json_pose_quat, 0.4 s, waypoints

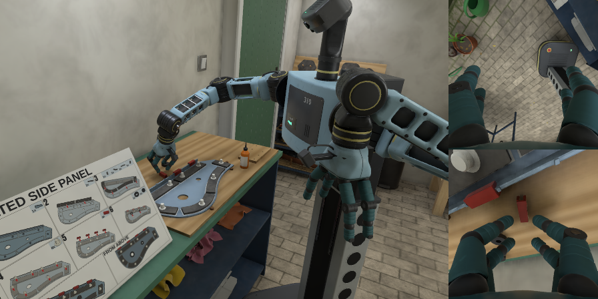R 504 -361 874, 12 -32 -94, 93 36 0, 24, tips 19 -20 131, 19 20 131, -19 20 131, -19 -20 131. L 272 410 1123, 0 0 -100, 0 -100 0, 112, tips 19 66 131, 19 -66 131, -19 -66 131, -19 66 131. Base. Camera 627 826 1444, -29 -88 -38, -96 29 5
{"right": {"position": [0.504, -0.361, 0.874], "rotation": [0.144, 0.556, 0.812, -0.100], "gripper": 0.024, "thumb": [0.019, -0.020, 0.131], "index": [0.019, 0.020, 0.131], "middle": [-0.019, 0.020, 0.131], "ring": [-0.019, -0.020, 0.131]}, "left": {"position": [0.272, 0.410, 1.123], "rotation": [0.000, -1.000, 0.000, 0.001], "gripper": 0.112, "thumb": [0.019, 0.066, 0.131], "index": [0.019, -0.066, 0.131], "middle": [-0.019, -0.066, 0.131], "ring": [-0.019, 0.066, 0.131]}, "base": [0.000, 0.000, 0.000]}

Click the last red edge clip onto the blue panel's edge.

{"right": {"position": [0.503, -0.360, 0.856], "rotation": [0.143, 0.550, 0.817, -0.095], "gripper": 0.011, "thumb": [0.019, -0.014, 0.131], "index": [0.019, 0.012, 0.131], "middle": [-0.019, 0.014, 0.131], "ring": [-0.019, -0.012, 0.131]}}
